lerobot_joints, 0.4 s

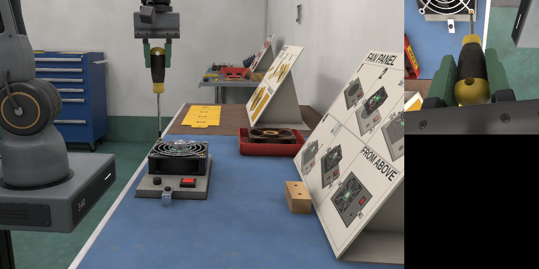R joints -11 -17 118 0 79 89, 335 55 238, 0 1 -100, -98 -21 0, 31. Torso joints 398. Base. Camera 503 -768 288, -8 97 -25, 100 9 1
{"j1.pos": -11.1, "j2.pos": -17.4, "j3.pos": 117.9, "j4.pos": 0.3, "j5.pos": 79.2, "j6.pos": 88.6, "grip.pos": 33, "t1.pos": 398.5, "forward.pos": 0.0, "left.pos": 0.0, "turn_left.pos": 0.0}

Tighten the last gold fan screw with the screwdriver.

{"j1.pos": -11.3, "j2.pos": -17.2, "j3.pos": 117.8, "j4.pos": 0.1, "j5.pos": 79.4, "j6.pos": 49.5, "grip.pos": 23, "t1.pos": 398.5, "forward.pos": 0.0, "left.pos": 0.0, "turn_left.pos": 0.0}
